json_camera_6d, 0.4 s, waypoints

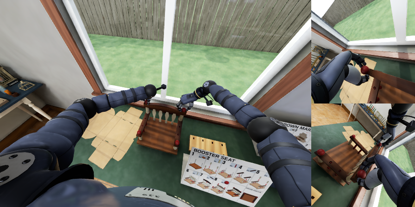R 196 41 733, 0 65 76, -100 -4 3, 29, tips 15 24 124, 23 69 125, 6 69 124, -10 41 59, -22 41 54. L -66 -15 780, 1 65 76, 49 66 -57, 31, tips 15 -24 125, 23 -70 125, 7 -70 125, -10 -41 66, -21 -39 59. Base. Head 14 49. Camera 877, 0 -65 -76
{"right": {"position": [0.196, 0.041, 0.733], "rotation": [-0.051, 0.755, -0.653, -0.999, -0.040, 0.032], "gripper": 0.029, "thumb": [0.015, 0.024, 0.124], "index": [0.023, 0.069, 0.125], "middle": [0.006, 0.069, 0.124], "ring": [-0.010, 0.041, 0.059], "little": [-0.022, 0.041, 0.054]}, "left": {"position": [-0.066, -0.015, 0.780], "rotation": [0.872, -0.377, 0.312, 0.489, 0.658, -0.572], "gripper": 0.031, "thumb": [0.015, -0.024, 0.125], "index": [0.023, -0.070, 0.125], "middle": [0.007, -0.070, 0.125], "ring": [-0.010, -0.041, 0.066], "little": [-0.021, -0.039, 0.059]}, "base": [0.000, 0.000, 0.000], "head": [0.251, 0.861]}

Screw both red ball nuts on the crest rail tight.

{"right": {"position": [0.197, 0.040, 0.733], "rotation": [0.074, 0.756, -0.651, -0.997, 0.059, -0.044], "gripper": 0.027, "thumb": [0.016, 0.029, 0.124], "index": [0.023, 0.069, 0.125], "middle": [0.005, 0.068, 0.124], "ring": [-0.010, 0.040, 0.066], "little": [-0.021, 0.039, 0.060]}, "left": {"position": [-0.065, -0.014, 0.780], "rotation": [0.597, -0.611, 0.520, 0.802, 0.451, -0.392], "gripper": 0.008, "thumb": [0.016, -0.039, 0.121], "index": [0.023, -0.063, 0.124], "middle": [0.006, -0.063, 0.123], "ring": [-0.010, -0.041, 0.066], "little": [-0.021, -0.039, 0.059]}, "base": [0.000, 0.000, 0.000], "head": [0.253, 0.861]}
